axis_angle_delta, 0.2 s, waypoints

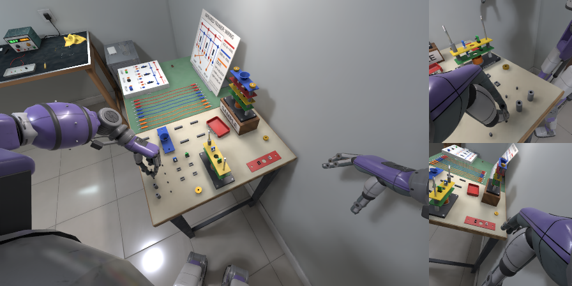R 329 -248 201, -8 16 -98, 91 42 0, 96, tips 15 -12 123, 21 106 124, 4 106 125, -13 107 122. L 283 312 52, -40 -14 -91, -32 95 0, 1, tips 15 -34 124, 16 -57 126, 6 -44 69, -10 -40 60. Base. Camera 92 20 606, 56 16 -82, 27 -96 0

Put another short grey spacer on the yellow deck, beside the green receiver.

right position: 0.0 0.0 0.0; thumb: 0.0 0.0 0.0; index: 0.0 0.0 0.0; ring: 0.0 0.0 0.0
left position: 1.0 -3.8 3.6; rotation: -0.11 0.29 0.95 0.8; gripper: 0.0; thumb: 0.1 -1.3 -0.4; index: 0.2 1.3 -0.5; middle: 0.0 0.0 -0.3; ring: 0.0 -0.1 -0.3
base: 0.0 0.0 0.0
